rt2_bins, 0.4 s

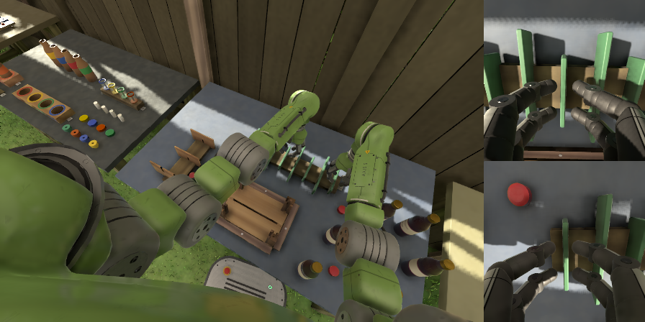R 554 -218 80, 0 0 -100, 19 98 0, 18, tips 18 -17 147, 18 17 147, -18 17 146, -18 -17 147. L 624 -7 81, 0 0 -100, -20 -98 0, 17, tips 18 16 146, 18 -17 147, -18 -17 147, -18 17 147. Base. Camera 99 21 793, 49 17 -85, 32 -95 0

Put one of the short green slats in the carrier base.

0 129 129 128 128 128 128 218 128 128 128 128 128 128 128 128 128 128 128 128 129 129 128 128 128 128 220 128 128 128 128 128 128 128 128 128 128 128 128 128 128 128
